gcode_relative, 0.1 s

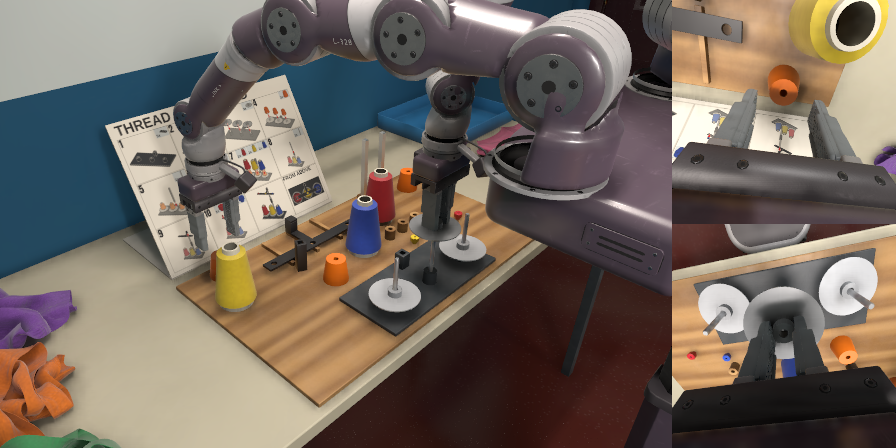R 292 47 153, 0 0 -100, -2 100 0, 23. L 581 298 98, -2 -1 -100, 0 100 -1, 57. Base. Camera -178 746 656, 61 -59 -53, -70 -71 0

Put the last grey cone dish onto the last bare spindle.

T1 G91 G1 X-0.2 Y0.4 Z0.4 A-0.1 B-0.1 C0.0 S16.9
T2 G91 G1 X0.6 Y-0.2 Z-3.0
